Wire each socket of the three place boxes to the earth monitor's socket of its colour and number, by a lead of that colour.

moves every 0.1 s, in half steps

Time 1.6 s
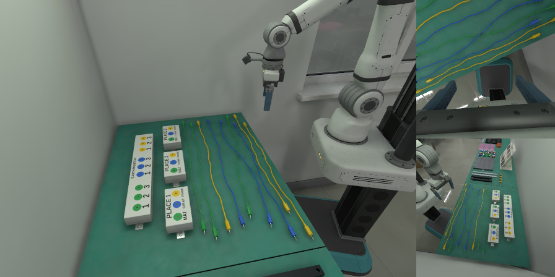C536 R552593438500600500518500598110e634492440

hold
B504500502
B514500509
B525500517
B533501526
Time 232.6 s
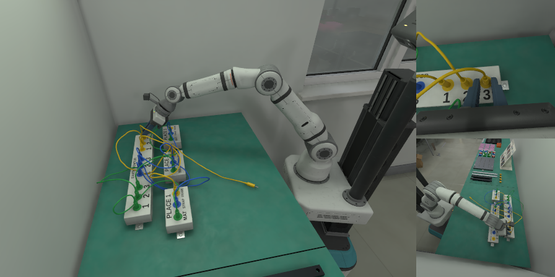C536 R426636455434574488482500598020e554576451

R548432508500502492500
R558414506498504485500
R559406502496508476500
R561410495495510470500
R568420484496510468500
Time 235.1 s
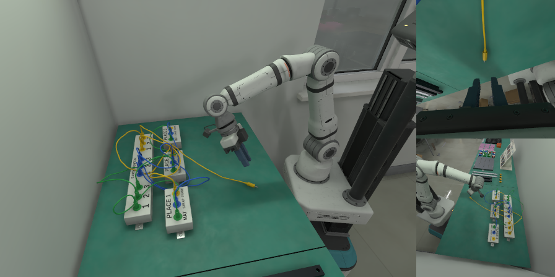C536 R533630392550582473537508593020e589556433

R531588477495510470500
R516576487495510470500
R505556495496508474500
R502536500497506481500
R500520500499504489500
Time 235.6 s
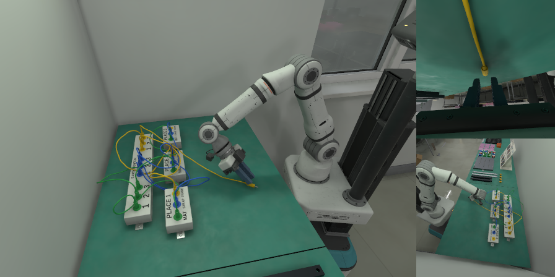C536 R536646390566567466544502590020e576562430

hold
hold
R500498500500500500500
hold
R500504500
R500514502
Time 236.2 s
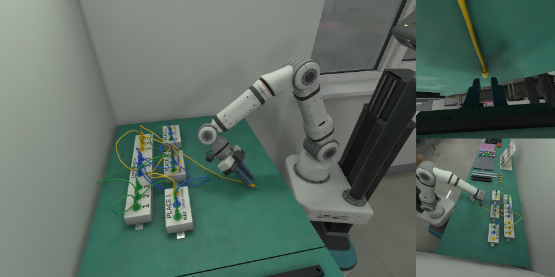C536 R536647390566567466545501589020e574562430

R498520501
R498516500
R500512500
R502508500
hold
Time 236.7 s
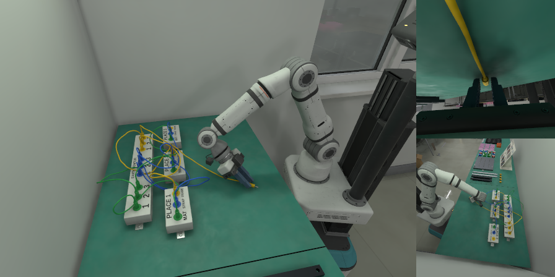C536 R535651390566567466545501589020e572563430

R500500500
R500500500500502500480
hold
hold
hold
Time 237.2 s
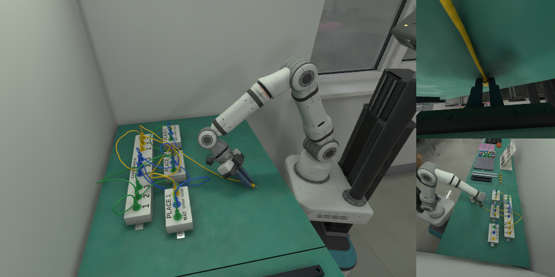C536 R535651390566567466546501589011e573563430

hold
hold
R498484501
R495466503
R486438513501498504500
R476414523501496511500
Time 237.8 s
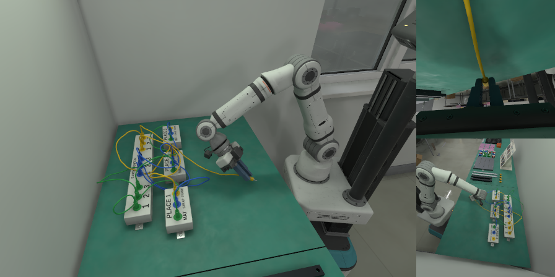C536 R533641392564569467545502589011e575562431

R465406534501492519500
R454412542504490526500
R447420548505490528500
R444428552505490530500
R438438557505490530500
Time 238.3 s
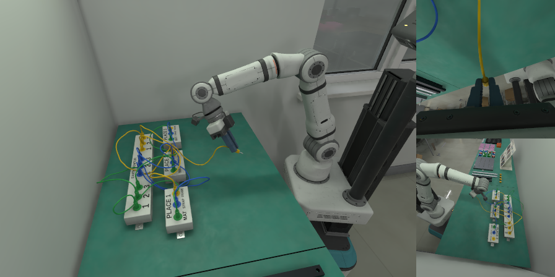C536 R520619404548584474535509593011e582558435

R435446560505490530500
R434454566505490530500
R432462567505490530500
R430470567505490530500
R430476567505490530500
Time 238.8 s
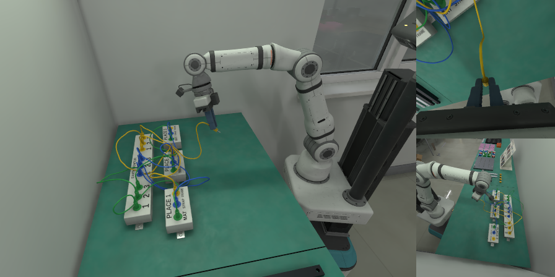C536 R501608423524595481523513596011e579559439

R431480569504490532500
R431482569504492532500
R431486569505492530500
R429492569505490530500
R431496569505490530500
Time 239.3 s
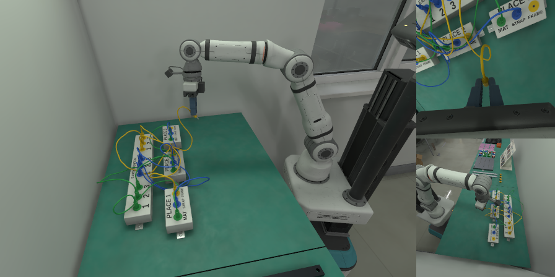C536 R482604441498599486511514598011e575561445

R433500572504490532500
R431504571504490532500
R431508569505492530500
R433516568505492530500
R436524566504490532500
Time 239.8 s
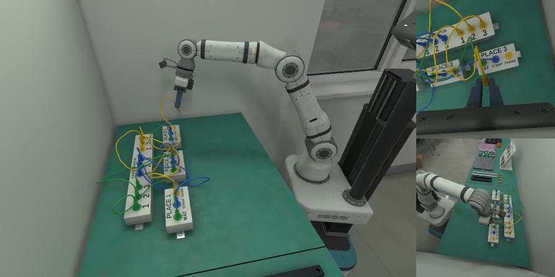C536 R464606461471595489498511599011e571564451

R439534563504490532500
R444548560504492532500
R455568548505492530500
R470580536505492530500
R485576519504490532500
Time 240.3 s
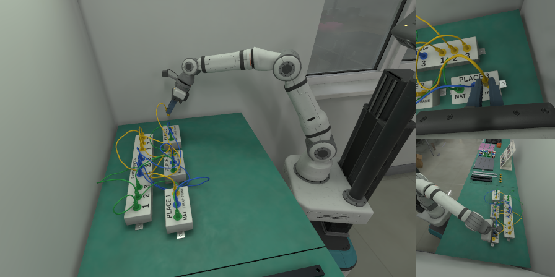C536 R451623474446583489486505599011e571564456

R500564508505490530500
R506546501504494524500
R506530500502496515500
R504514501500498506500
hold
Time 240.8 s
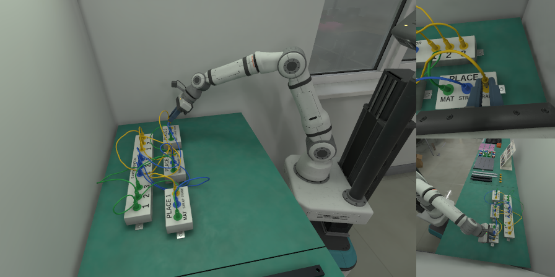C536 R452632475434574488481500598011e575562457

hold
R500510498
R502520500
R502526500
R502526500
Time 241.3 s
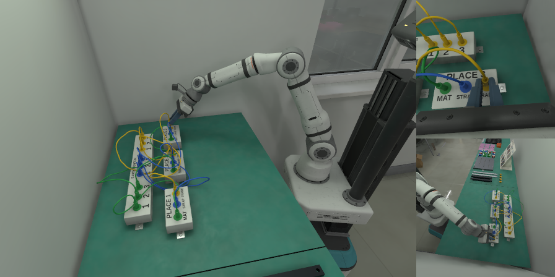C536 R452636475434574488481500598011e574562457

R500526500
R500528500
R500528500
R500530500
hold
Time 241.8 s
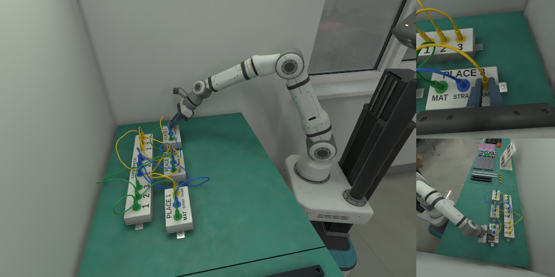C536 R452639475432573488481499598011e573563457

hold
R500514500
R500508500
R500502500
R500498500
R500496500
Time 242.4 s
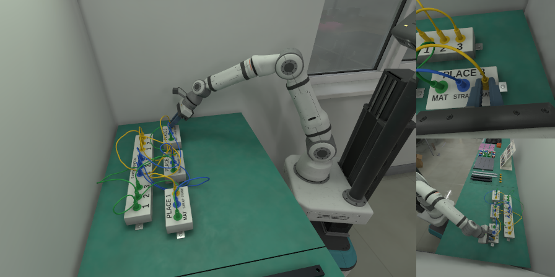C536 R452639475434574488481500598011e573563457

hold
hold
R500496500500500500510
R500496500500500500509
hold
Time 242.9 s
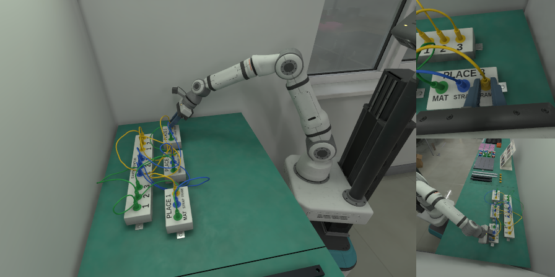C536 R452639475434574488481500598021e573563457

hold
R506496500500500500520
R514486501
R530468505
R549448510
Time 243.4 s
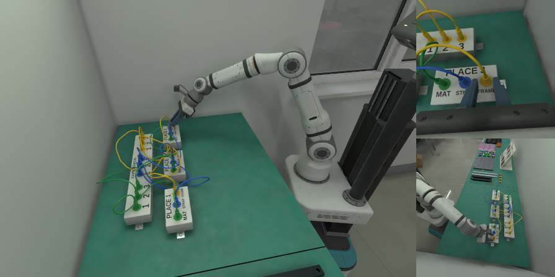C536 R455636475434574488481500598032e577561457

R563434512
R565432512
R565434512
R565432512500500500500
R565432512
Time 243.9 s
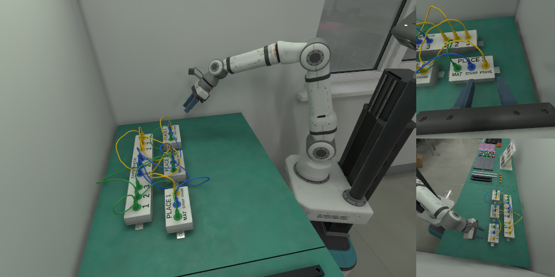C536 R473617478434574488481500598040e595554453

R565434512
R559440511
R549452508
R535466507
R521478505
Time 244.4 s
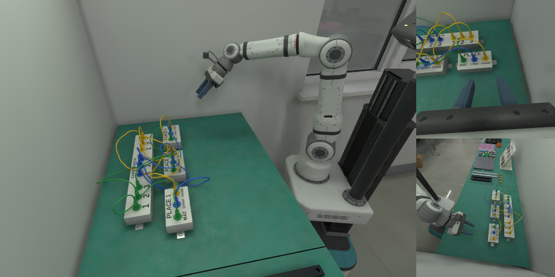C536 R487603481434574488481499598040e609551449

R510488502
R504496501
hold
hold
hold
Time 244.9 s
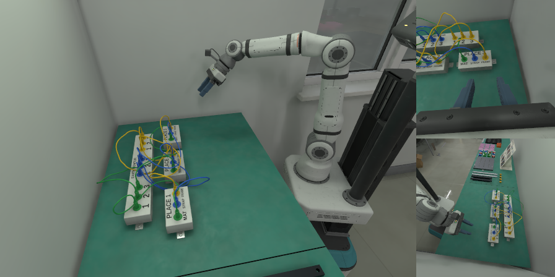C536 R489602481434574488481500598040e610550448

hold
hold
hold
hold
hold
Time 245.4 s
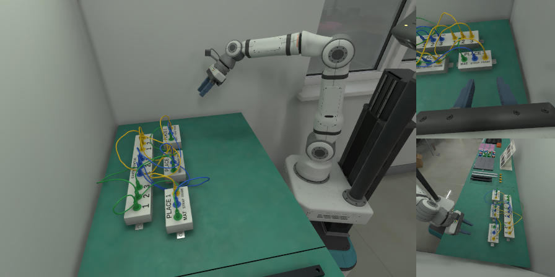C536 R489602481434574488481500598040e610550448

done
